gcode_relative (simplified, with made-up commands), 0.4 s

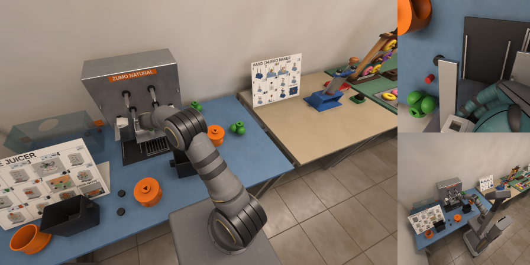R 637 43 211, 76 -65 -1, 1 3 -100, 23, tips 12 22 105, 18 57 106, 3 58 106. Base. Camera 12 132 784, 60 -23 -77, -36 -93 0

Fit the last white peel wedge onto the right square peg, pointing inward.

G91 G1 X0.2 Y0.2 Z0.5 A0.0 B0.0 C0.0 S33.5
M100 (thumb) -0.3 -5.6 0.1
M100 (index) 0.1 6.2 0.2
M100 (middle) 0.0 6.0 0.3
